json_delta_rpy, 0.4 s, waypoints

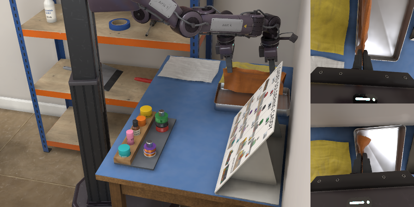R 636 -19 894, 15 -3 -99, -23 -97 0, 2. L 473 22 894, 15 -3 -99, -23 -97 0, 2. Base. Camera 196 -1566 1755, -2 84 -54, 100 -1 -4

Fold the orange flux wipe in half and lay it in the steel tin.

{"right": {"position": {"x": -1.6, "y": -4.7, "z": -14.4}, "rotation": {"roll": 0.1, "pitch": 0.1, "yaw": -0.4}, "grip": 0.03}, "left": {"position": {"x": -1.4, "y": -4.8, "z": -14.8}, "grip": 0.03}, "base": {"forward": 0.0, "left": 0.1, "turn_left": 0.0}}
